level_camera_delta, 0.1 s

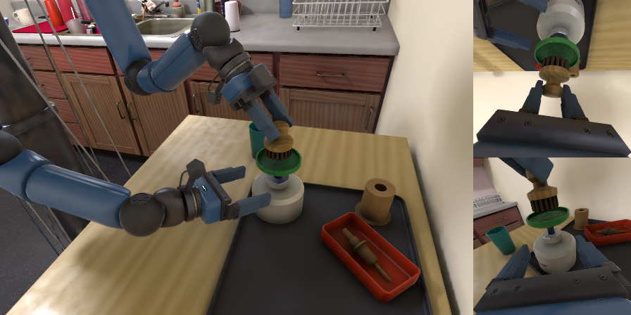R 4 409 445, 87 18 47, 48 0 -88, 90. L 63 292 478, 55 71 -45, 64 0 77, 37. Base. Camera 512, -4 60 80, 100 6 0

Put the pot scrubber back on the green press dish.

R499500500 L500503500500500500490 B500500500
